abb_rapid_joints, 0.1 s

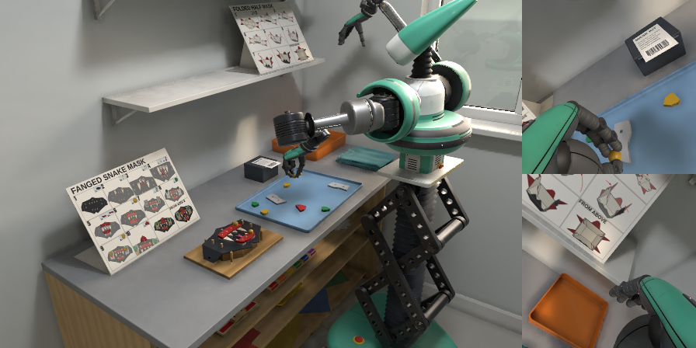R joints 106 53 -53 80 -104 104 -164, 509 -333 569, 0 0 -100, 99 10 0, 96, tips 15 -12 123, 21 106 124, 4 106 125, -13 107 122, -28 104 102. L joints 85 61 -110 132 31 -78 102, 401 187 127, 1 -1 -100, -95 -31 -1, 7, tips 15 -34 124, 24 -56 126, 6 -58 125, -10 -42 56, -22 -41 51. Torso joints 352. Base. Camera -637 1414 827, 65 -65 -40, -71 -70 -2
T_ROB_R: MoveAbsJ [105.8,53.2,-53.3,79.7,-103.6,103.6,-164.0], vmax, fine, tool0;
T_ROB_R: g_MoveTo 96.0;
T_ROB_R: Set_thumb [15.0,-12.0,123.1];
T_ROB_R: Set_index [21.1,105.7,124.2];
T_ROB_R: Set_middle [4.0,106.3,125.3];
T_ROB_R: Set_ring [-12.5,106.7,121.6];
T_ROB_R: Set_little [-28.2,104.4,102.2];
T_ROB_L: MoveAbsJ [84.9,61.0,-109.7,131.6,31.3,-77.5,102.5], vmax, fine, tool0;
T_ROB_L: g_MoveTo 7.3;
T_ROB_L: Set_thumb [15.0,-34.4,124.3];
T_ROB_L: Set_index [24.2,-55.8,125.6];
T_ROB_L: Set_middle [6.0,-57.6,125.4];
T_ROB_L: Set_ring [-10.3,-42.2,55.9];
T_ROB_L: Set_little [-21.9,-41.5,51.4];
Set_torso [351.7];
Set_base [0.0,0.0,0.0];

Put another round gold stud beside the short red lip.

T_ROB_R: MoveAbsJ [105.9,53.2,-53.3,79.7,-103.6,103.6,-164.0], vmax, fine, tool0;
T_ROB_L: MoveAbsJ [84.7,72.5,-110.3,135.5,29.6,-74.4,98.7], vmax, fine, tool0;
T_ROB_L: g_MoveTo 0.0;
T_ROB_L: Set_thumb [16.1,-47.9,120.2];
T_ROB_L: Set_index [22.3,-49.3,122.8];
T_ROB_L: Set_middle [6.3,-50.6,122.4];
T_ROB_L: Set_ring [-10.5,-42.5,55.6];
T_ROB_L: Set_little [-21.3,-41.0,52.2];
Set_base [0.0,-0.1,0.0];
